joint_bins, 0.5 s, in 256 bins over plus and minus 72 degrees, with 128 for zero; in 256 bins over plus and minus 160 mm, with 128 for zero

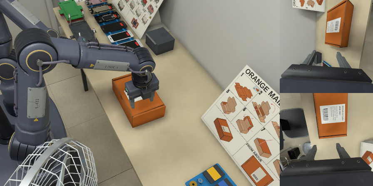R joints -56 32 -62 96 14 63 -95, 466 -169 176, 7 7 -99, 100 -3 7, 66. L joints -15 1 20 141 74 -29 -157, 402 86 198, 79 -19 -58, -58 2 -81, 70. Torso joints 450. Base. Camera 149 -735 977, 31 57 -76, 90 -44 3

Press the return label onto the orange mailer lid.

134 116 124 126 120 134 119 163 128 128 128 128 128 128 128 161 128 128 128 128
